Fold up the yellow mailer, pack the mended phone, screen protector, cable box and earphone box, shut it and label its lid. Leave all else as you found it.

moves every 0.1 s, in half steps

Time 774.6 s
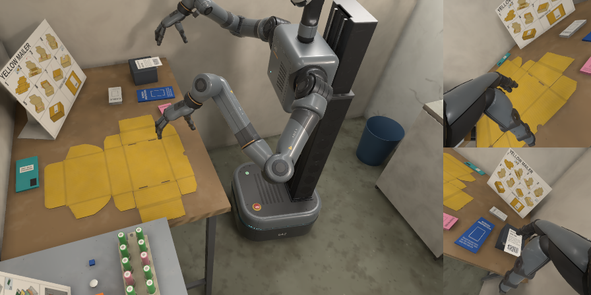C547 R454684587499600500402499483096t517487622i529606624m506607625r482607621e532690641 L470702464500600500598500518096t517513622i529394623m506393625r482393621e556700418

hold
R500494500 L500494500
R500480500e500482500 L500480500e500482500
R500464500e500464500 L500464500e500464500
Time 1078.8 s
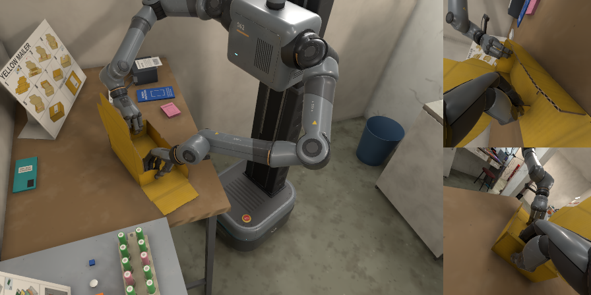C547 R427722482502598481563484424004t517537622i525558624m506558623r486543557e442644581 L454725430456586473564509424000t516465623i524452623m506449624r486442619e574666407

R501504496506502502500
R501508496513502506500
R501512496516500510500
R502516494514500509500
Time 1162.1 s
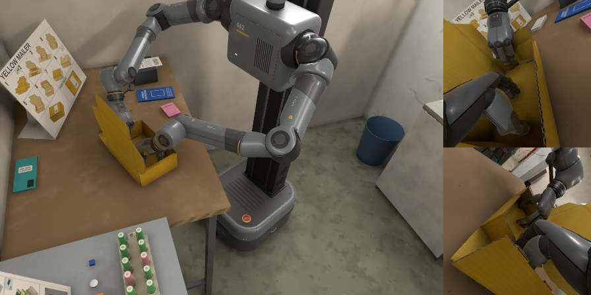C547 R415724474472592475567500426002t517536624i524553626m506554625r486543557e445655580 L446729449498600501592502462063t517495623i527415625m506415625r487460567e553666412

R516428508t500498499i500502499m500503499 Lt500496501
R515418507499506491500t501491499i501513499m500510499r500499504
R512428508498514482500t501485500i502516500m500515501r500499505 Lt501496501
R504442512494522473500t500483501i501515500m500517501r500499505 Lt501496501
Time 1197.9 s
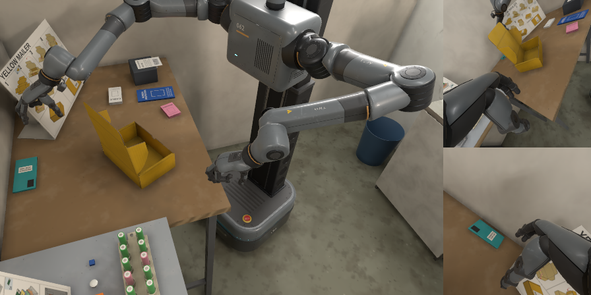C547 R358689460498600499406498467090t517493623i528600625m506600625r487540566e432628544 L516690399500600500598500481060t517491623i527416624m506415624r487459567e621612411

R495500521500502500500 L505498497500498500500 B501500511
R494500525500504500500 L505500497 B501500512
R493500532500504500500 L504500499 B501500512
R492500535500504500500 B501500514
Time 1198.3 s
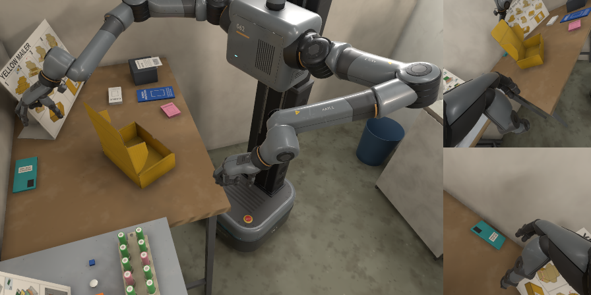C547 R358689458498600499406497465090t517493623i528600625m506600625r487540566e431628544 L521690397500600500599500485060t517491623i527416624m506415624r487459567e625611413

R491498539500506500500e499486527 L504500501 B501500515
R490498541500506500500 L504500499500498500500 B502500516
R490500543500506500500 L505500497 B502500517
R489504545500506500500 L505500497 B502500518
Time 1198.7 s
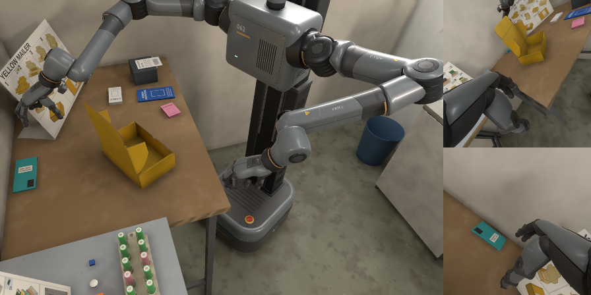C547 R359689457497600499406497465090t517493623i528600625m506600625r487540566e430626543 L527690395500600500600500490060t517491623i527416624m506415624r487459567e630610417

R488500549500506500500 L504500499 B502500519
R486498552500508500500 L504500501 B502500519
R486498554501508498500 L504500499 B502500520
R485500556501508498500 L504500499500498500500 B502500521
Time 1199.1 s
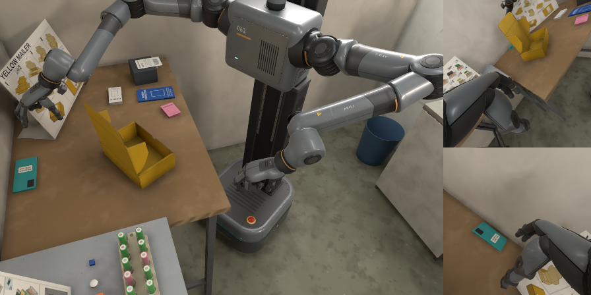C547 R359689456498600499406498465090t517493623i528600625m506600625r487540566e428624543 L536690392500600500600500497060t517491623i527416624m506415624r487459567e636609421

R487500557500508500500 L504500499 B502500522
R486500561500508500500 L504500499 B502500523
R483498564500508500500 B502500523
R482500566500508500500 L502500501 B503500523
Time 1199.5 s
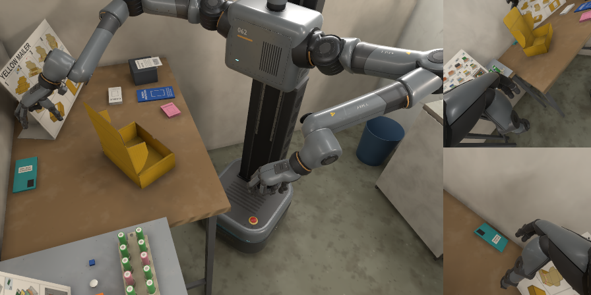C547 R360689455498600499407497464090t517493623i528600625m506600625r487540566e427622543 L544690390500600500600500504060t517491623i527416624m506415624r487459567e643609427

R481500568502510501500 L502500501 B503500524
R481500568502510501500 B502500525
R483500568500508500500 L503500499500498500500 B502500525
R483498570500510500500 B503500524
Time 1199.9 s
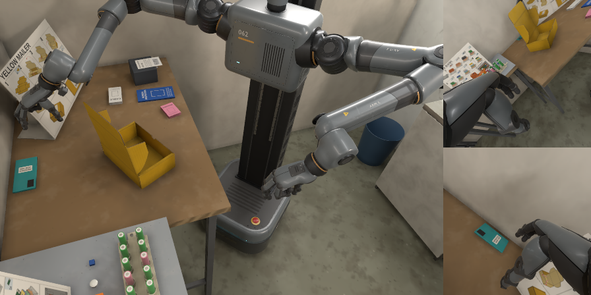C547 R360689454497600499407497464090t517493623i528600625m506600625r487540566e426619542 L555690388500600500599500513060t517491623i527416624m506415624r487459567e649609433

R481498574501510498500 B503500524
R480500571501510498500 B502500525
R480500571500510500500 B502500525
R483500570500510500500 L502498501 B503500525
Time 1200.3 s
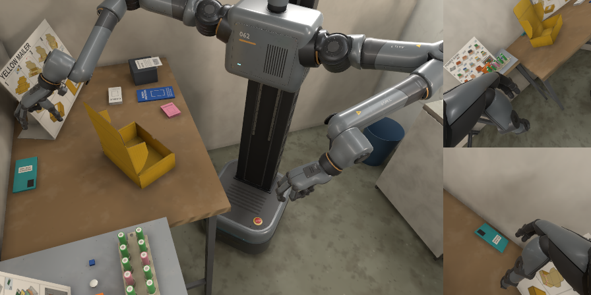C547 R360689454497600499407497464090t517493623i528600625m506600625r487540566e427615540 L564690388500600500598500520060t517491623i527416624m506415624r487459567e655609439

R481500574500510500500 B503500524
R480500571500510500500 B502500524
R480500571500510500500 L498500499 B502500524
R483500570501510498500 B503500524
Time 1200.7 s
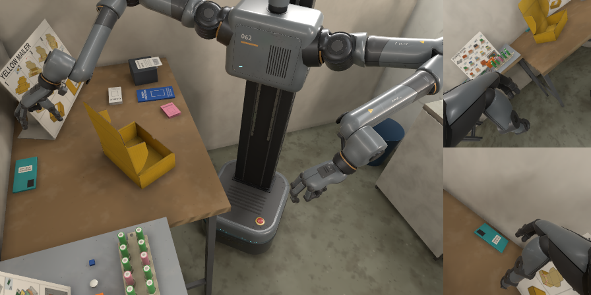C547 R360689454497600499407497464090t517493623i528600625m506600625r487540566e428611538 L574690388500600500596500528060t517491623i527416624m506415624r487459567e660608446

R481500569501510498500 B503500523
R481500568500508500500 L498500499 B502500523
R481500568502508501500 L498500499500502500500 B502500522
R482498566500510500500 L497500501 B502500521
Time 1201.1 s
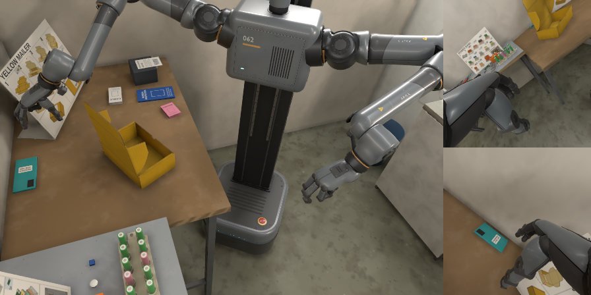C547 R359689455498600499407497464090t517493623i528600625m506600625r487540566e429607535 L582690388500600500594500533060t517491623i527416624m506415624r487459567e665609452

R483498564500510500500e516488529 L496500501 B502500520
R483500562500508500500e516490529 B502500520
R484500560500508500500 L498500499 B502500519
R484498558500508500500 L498500499 B502500518
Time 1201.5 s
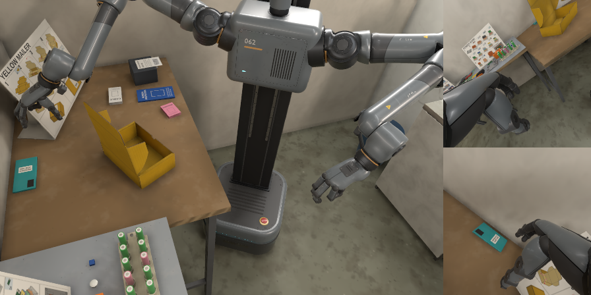C547 R359689456497600499407497465090t517493623i528600625m506600625r487540566e431604532 L589690389500600500592500539060t517491623i527416624m506415624r487459567e668610458

R485500556500508500500 L496500499 B502500517
R486500552500506500500 L496500499500502500500 B502500516
R488500549502506501500 L496500499 B501500515
R488500547500508500500 L496500499 B501500514
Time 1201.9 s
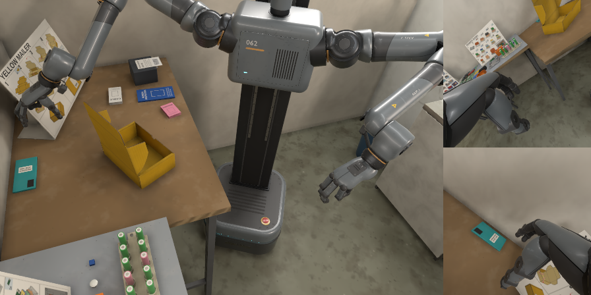C547 R359689457497600499406497465090t517493623i528600625m506600625r487540566e433601530 L594690390500600500591500542060t517491623i527416624m506415624r487459567e671610462

R489500545500506500500 L496498501 B501500513
R488498540500506500500 L496498499 B501500512
R490500537501506498500 L496500499500502500500 B501500511
R490500535 L494500498 B501500509
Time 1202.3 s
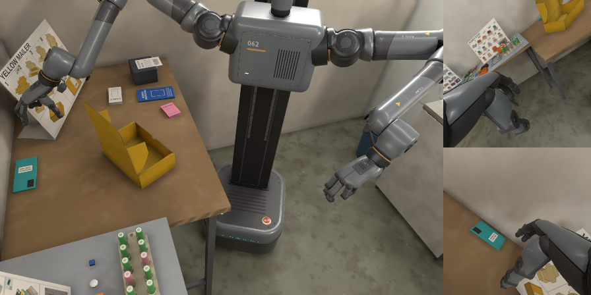C547 R358689458498600499406498466090t517493623i528600625m506600625r487540566e435598528 L597690391500600500589500545060t517491623i527416624m506415624r487459567e673611465

R492500531500504500500 L494500498 B501500507
R493500527 L494500498500502500500 B501500506
R494500523500504500500 L494500498 B501500506
R495500520e502502511 L496500499 B500500505
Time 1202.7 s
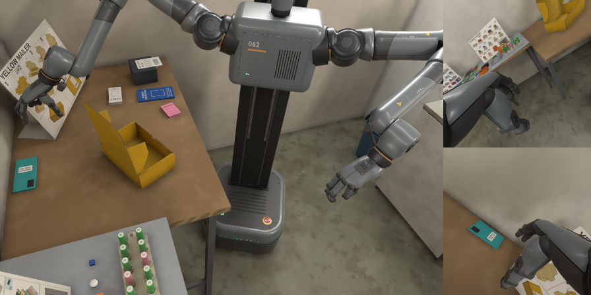C547 R358689460498600499406498467090t517493623i528600625m506600625r487540566e436597527 L598690391500600500589500546060t517491623i527416624m506415624r487459567e673612466

R497500514500502500500 L496500499
R496500511500502500500 L496500501500502500500
R495502513 L494500498
R497500509500502500500 L493500496
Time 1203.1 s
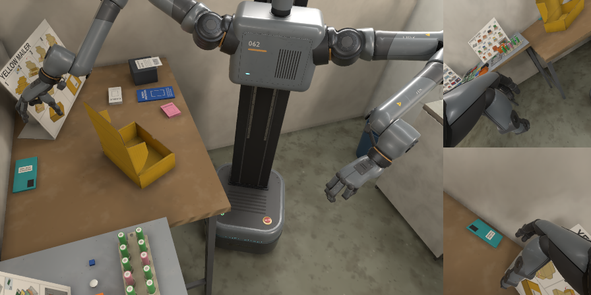C547 R357689462498600499406498467090t517493623i528600625m506600625r487540566e436597527 L598690391500600500589500545060t517491623i527416624m506415624r487459567e674613466

hold
hold
hold
R491530470
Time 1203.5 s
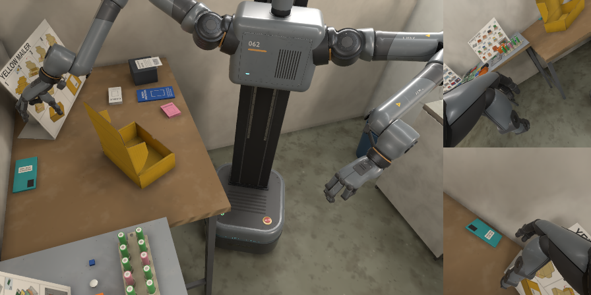C547 R357690462498600499405497468090t517493623i528600625m506600625r487540566e436597528 L597690391500600500589500545060t517491623i527416624m506415624r487459567e674613465

R481562437
R476578420
R476578420
R478574423500498500500
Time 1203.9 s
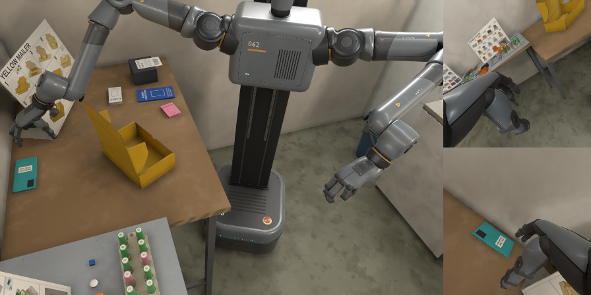C547 R353704447499600499405498468090t517493623i528600625m506600625r487540566e428608513 L597690390500600500589500545060t517491623i527416624m506415624r487459567e673613465

R481572426
R483580437
R485586451
R490576473
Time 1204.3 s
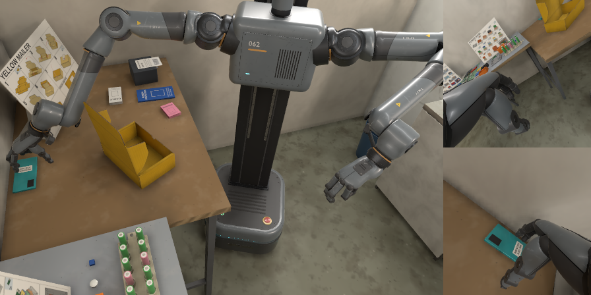C547 R349723433499600499406499467090t517493623i528600625m506600625r487540566e424623497 L597690391500600500589500545060t517491623i527416624m506415624r487459567e674613465

R497556495
R505528510
R514512520
R514510526
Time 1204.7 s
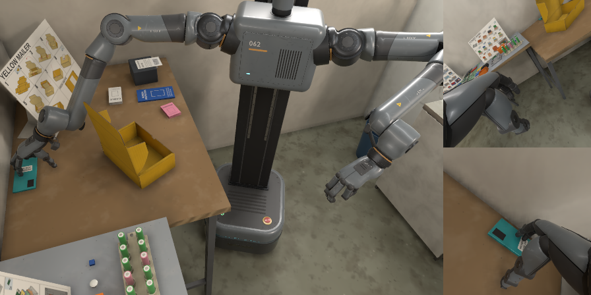C547 R350728435497600499406497467092t517493623i528600625m506603624r487540566e424628496 L598690391500600500589500545060t517491623i527416624m506415624r487459567e674613465

R515510524m500497501
R515508524m500496501
R516506522m500495501
R504496514m500494501
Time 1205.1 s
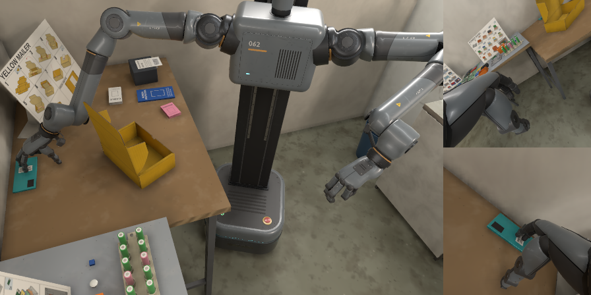C547 R352728439497600499406497467092t517493624i528600625m506603624r487540566e424625501 L597690391500600500589500545060t517491623i527416624m506415624r487459567e674613465

R487486500m500494501
R466482488501500498500m500497500
R459486484m500501500
R473492487m500502500
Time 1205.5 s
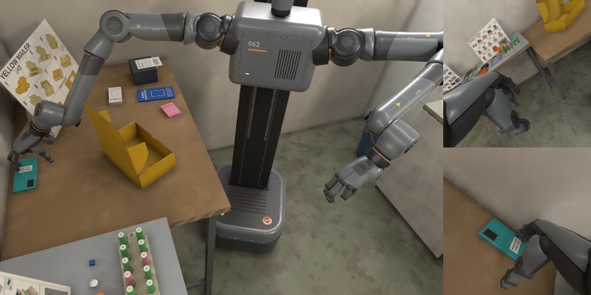C547 R346725437498600499406498467089t517493624i528600625m506598625r487540566e424626498 L597690391500600500589500545060t517491623i527416624m506415624r487459567e673613465

Rm500502500 L502500501
hold
Rm500501500
hold
hold
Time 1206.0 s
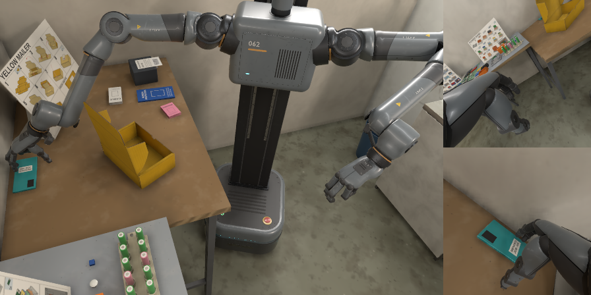C547 R345724437498600499406498467090t517493623i528600625m506600625r487540566e424626497 L597690391500600500589500545060t517491623i527416624m506415624r487459567e674613465

R499498502
hold
R499498504 L498500499
hold
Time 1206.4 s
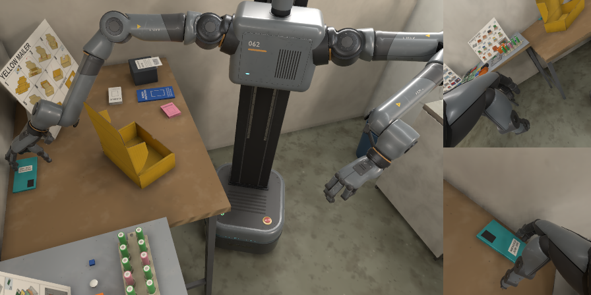C547 R345724437498600499406498467090t517493623i528600625m506600625r487540566e424626497 L597690391500600500589500545060t517491623i527416624m506415624r487459567e674613465

L500500500
hold
R506502494e503494492
R517508482
R521514475500502500500
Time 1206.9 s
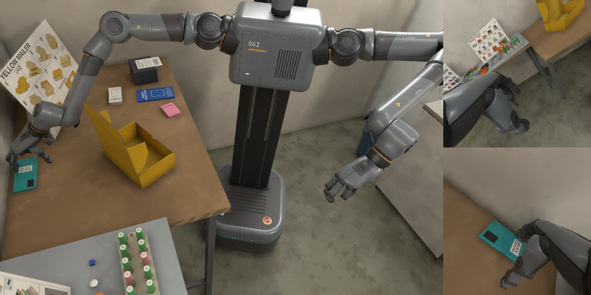C547 R347725435498600499406498467090t517493623i528600625m506600625r487540566e424626496 L597690391500600500589500545060t517491623i527416624m506415624r487459567e673613465

R515520482
R508522490500502500500
R503518497
R504518499
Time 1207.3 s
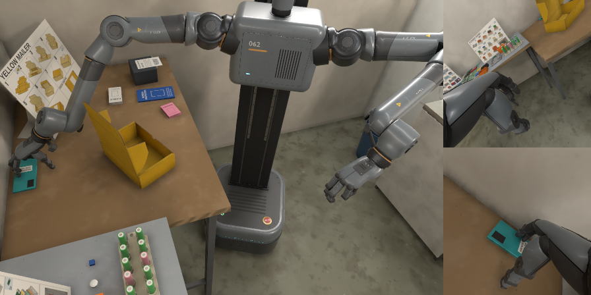C547 R348728433497600499405497468090t517493623i528600625m506600624r487540566e424628494 L598690391500600500589500545060t517491623i527416624m506415624r487459567e674613465

hold
hold
R510516508 L496500499
R518514517
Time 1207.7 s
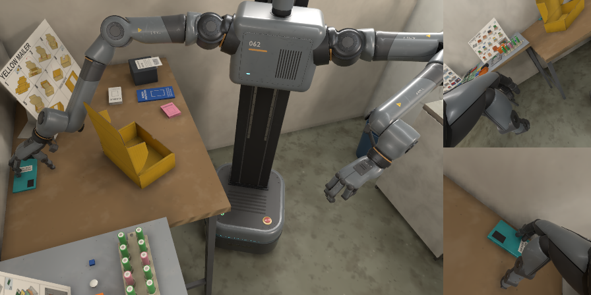C547 R349728433496600499405496469090t517493623i528600625m506600624r487540566e424628495 L598690391500600500589500545060t517491623i527416624m506415624r487459567e673613465

R519514524
R520514528m500494501
R520512528m500492502
R519512525m500491502
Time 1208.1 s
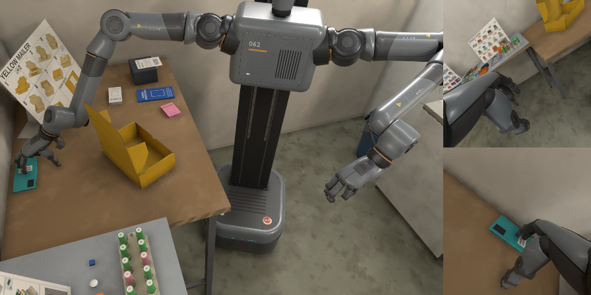C547 R353728437496600499405495468093t517493624i528600624m506605624r487540566e424625499 L598690391500600500589500545060t517491623i527416624m506415624r487459567e674613465

R513512517m500490502
Rm500490502
Rm500490502
Rm500489502
R504512506
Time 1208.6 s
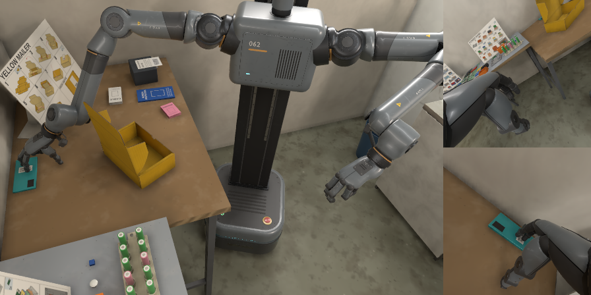C547 R354728439496600499405495468091t517493624i528600624m506603625r487540566e424624501 L598690391500600500589500545060t517491623i527416624m506415624r487459567e674613465

R504502506m500489501
R503490503
R489490490501500498500
R474494478m500503500
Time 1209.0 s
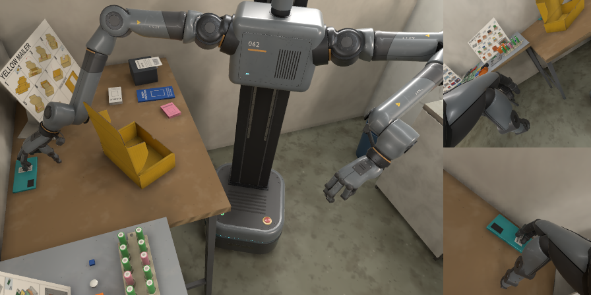C547 R352726438497600499405497468086t517493624i528600624m506592626r487540566e424623501 L597690391500600500589500545060t517491623i527416624m506415624r487459567e673613465

R469500473499498502500m500507499
R465500471m500507499
R465504473499500502500
R467508478499498504500
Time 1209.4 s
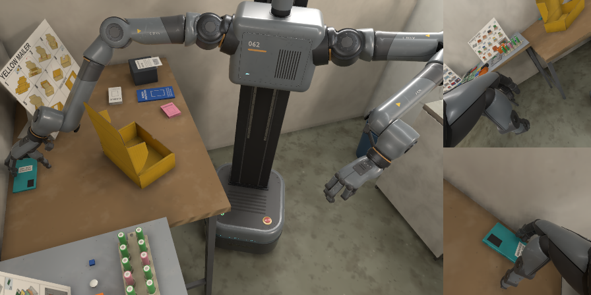C547 R345727432496600498406496467090t517493623i528600624m506600625r487540566e425629494 L597690391500600500589500545060t517491623i527416624m506415624r487459567e673613465

R481512487
R492514497
R497510503
hold
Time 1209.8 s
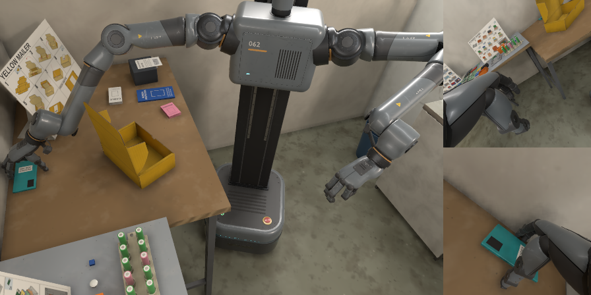C547 R343729431494600498406494466091t517493623i528600624m506600624r487540566e425633491 L598690391500600500589500545060t517491623i527416624m506415624r487459567e674613465

L498500499
hold
R502502501501502498500
R504504501502502494500i500499501
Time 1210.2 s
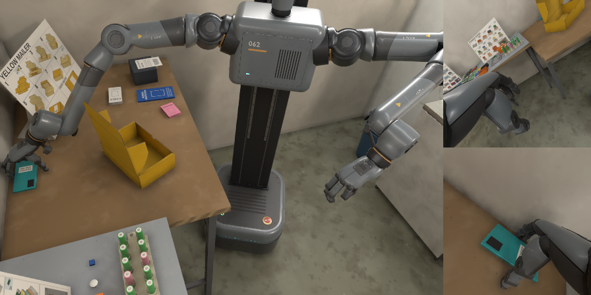C547 R343729431494600498406494467091t516493623i528600624m506600624r487540566e425633491 L597690391500600500589500545060t517491623i527416624m506415624r487459567e674613465

R506504502503500492500
R511504504503500492500
R515502505502500494500i500499500
hold
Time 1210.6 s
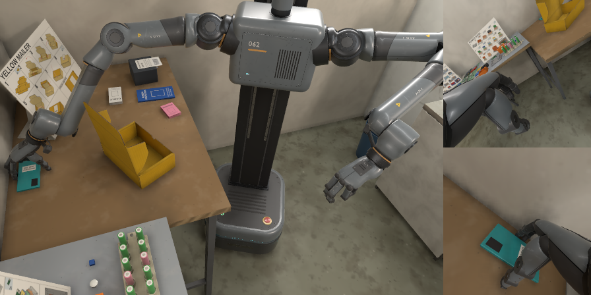C547 R345729432499600499406499467091t517493624i528600625m506601624r487540566e425632491 L597690391500600500589500545060t517491623i527416624m506415624r487459567e674613465

R506502502
hold
Rt500506500i500501500m500494500
hold
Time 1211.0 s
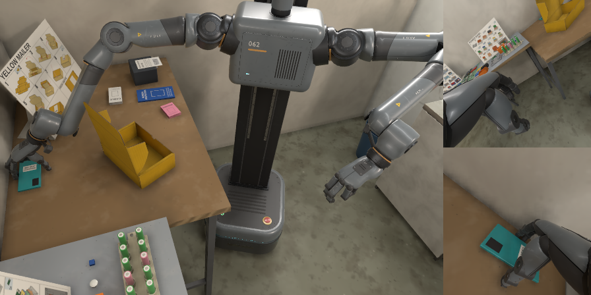C547 R345729432499600500406499467089t517495624i528600625m506601624r487540566e425632491 L597690391500600500589500545060t517491623i527416624m506415624r487459567e674613465

Rm500494501
Rt500504500m500500501
Rt500505500
Rt500505500
Rt500505500
Rt500505500
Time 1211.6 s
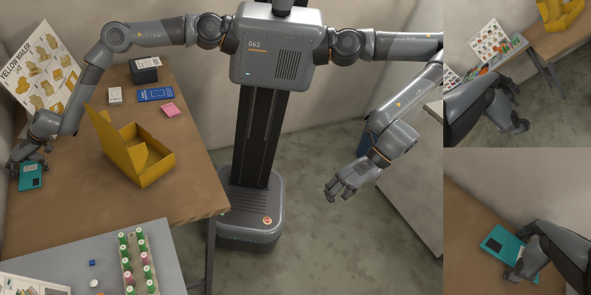C547 R345729432499600500406499467079t517504624i529601625m506599625r487540566e425631491 L597690391500600500589500545060t517491623i527416624m506415624r487459567e673613465

Rt500505500
Rt500504500
Rt500504500
Rt500504500
hold
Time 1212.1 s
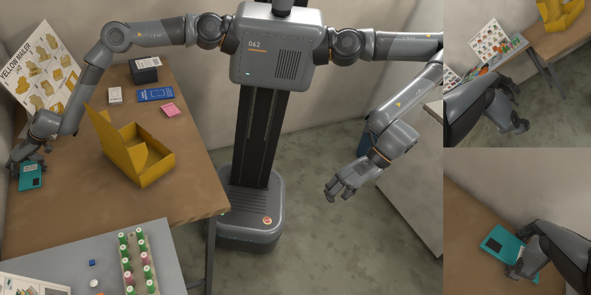C547 R346729432499600500406499467072t517512624i529601625m506599625r487540566e425631491 L597690391500600500589500545060t517491623i527416624m506415624r487459567e674613465

Rt500503500
Rt500499500i500499500m500499500
Rt500505500i500497501m500496500r500500499
Rt500510499i500494501m500494500r500500497
Rt501512499i500494501m500493500
R500498500t501512499m500493500r500500497
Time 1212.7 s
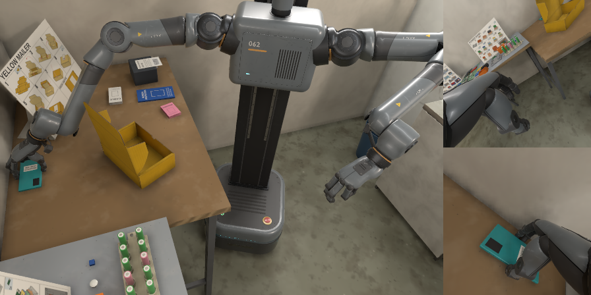C547 R346729432500600500406500467068t517513624i528597625m506598624r487540564e425631491 L597690391500600500589500545060t517491623i527416624m506415624r487459567e674613465

R498492499t501512499i500495501m500492500r500500497
R500476500m500491500r500500497
R503458503t501512499i500494501r500500497
R507458504
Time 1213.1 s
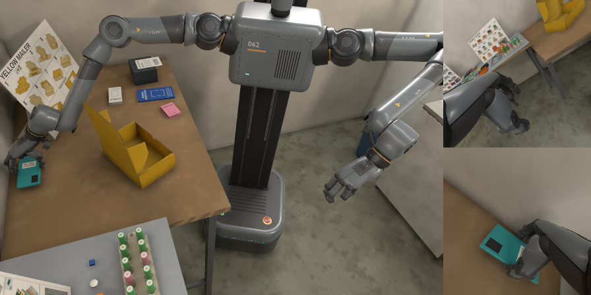C547 R346724433499600500406499467067t517513624i528597626m506597624r487540560e425628493 L597690390500600500589500545060t517491623i527416624m506415624r487459567e673613465

R506476502m500492500r500501497
hold
R499500497
Ri500496500r500501499
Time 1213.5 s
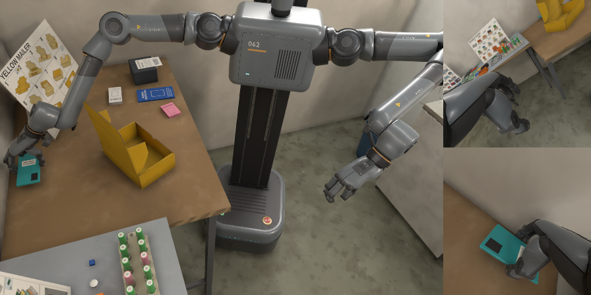C547 R346723432500600500406500467067t517513624i528597626m506597624r487541557e424626495 L597690390500600500589500545060t517491623i527416624m506415624r487459567e674613465

R508474509
R521434526500498500500
R529408544500496500500
R534406554500494500500
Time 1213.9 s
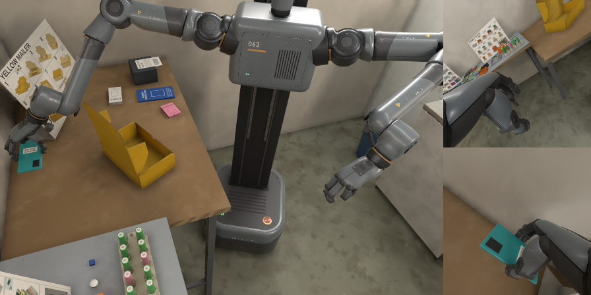C547 R350711437499600500406499466067t517513624i528597625m506597624r487542557e425616504 L597690390500600500589500545060t517491623i527416624m506415624r487459567e674613465

R536414563
R536422569501496498500
R538432574501496498500e539446585
R542442582501496498500
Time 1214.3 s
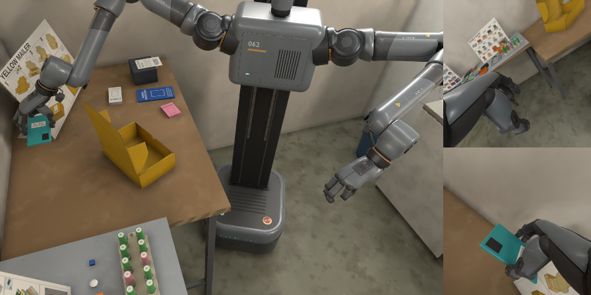C547 R357694452499600500407499463067t517513624i528597625m506597624r487542557e432602522 L597690390500600500589500545060t517491623i527416624m506415624r487459567e673613465

R548458590501496498500
R549476597501496498500
R553490598501496498500
R554500596501496498500
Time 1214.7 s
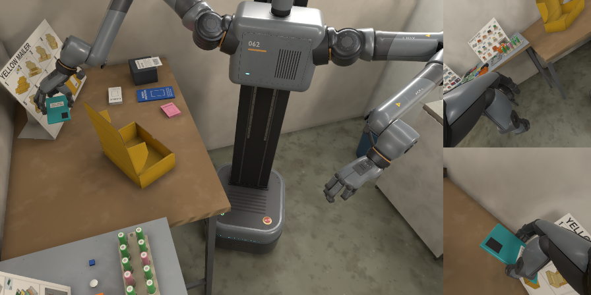C547 R370688475499600500408499460067t517513624i528597625m506597624r487542557e444593538 L597690391500600500589500545060t517491623i527416624m506415624r487459567e673613465

R543504574
R521502537
R506502506501498498500
hold
